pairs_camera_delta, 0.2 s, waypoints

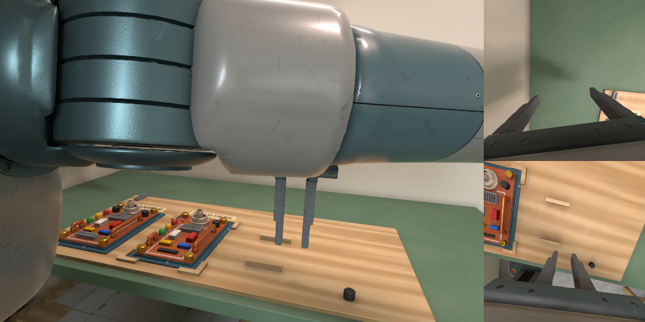R 88 135 557, -3 98 20, 98 7 -19, 34. L -479 -5 1033, -3 98 20, 100 4 -5, 128. Base. Camera 328, 3 -98 -20

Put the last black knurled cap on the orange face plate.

R: position x=+57 y=+15 z=-38 rotation rx=-0.2 ry=+4.9 rz=+0.6 | L: position x=+0 y=+0 z=+0 rotation rx=+0.0 ry=+0.0 rz=-0.1
